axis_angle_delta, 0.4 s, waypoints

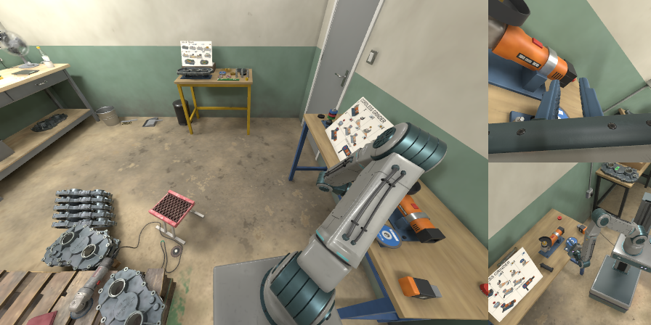R 276 -453 137, -55 -83 -8, -56 30 77, 24. Base. Camera 4 138 703, 71 -10 -70, -14 -99 0

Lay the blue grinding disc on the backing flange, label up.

position: -2.4 4.2 -3.0; rotation: 0.45 0.89 -0.01 27.2
base: 0.0 0.0 0.0
